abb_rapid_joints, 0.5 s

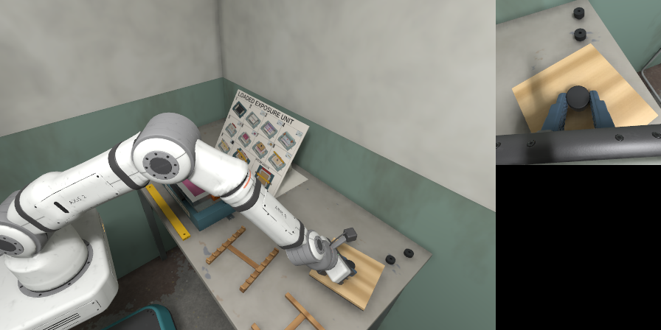R joints 33 55 87 -77 -16 -120, 724 -358 49, 68 -13 -72, -18 -98 0, 31. Torso joints 531. Base. Camera 273 -589 735, 40 68 -61, 86 -52 -1
MoveAbsJ [32.8,55.3,86.5,-77.4,-15.5,-119.6], vmax, fine, tool0;
g_MoveTo 30.5;
Set_torso [531.4];
Set_base [0.0,0.0,0.0];

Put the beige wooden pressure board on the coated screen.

MoveAbsJ [23.9,42.3,101.1,-80.5,-5.5,-103.1], vmax, fine, tool0;
g_MoveTo 0.0;
Set_base [0.1,0.0,0.0];
